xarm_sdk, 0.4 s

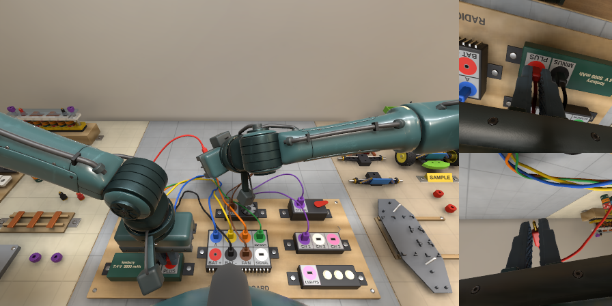R 496 48 919, 60 47 -64, -62 79 0, 10. L 289 114 857, 0 -1 -100, 0 100 -1, 10. Base. Head 0 43. Camera 112 0 1292, 73 0 -68, 0 -100 0
right.set_servo_cartesian([496.4, 48.2, 919.3, -179.7, 50.0, -141.8])
right.set_gripper_position(77)
left.set_servo_cartesian([288.7, 114.4, 857.2, -179.5, -0.3, 179.9])
left.set_gripper_position(77)
base.move(0.0, 0.0, 0.0)
head.move(0.0, 43.1)

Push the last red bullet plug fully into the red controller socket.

right.set_servo_cartesian([496.4, 48.1, 919.5, -179.6, 49.9, -141.6])
right.set_gripper_position(0)
left.set_servo_cartesian([288.8, 114.3, 858.2, -179.5, -0.3, 180.0])
left.set_gripper_position(154)
base.move(-0.1, 0.0, 0.0)
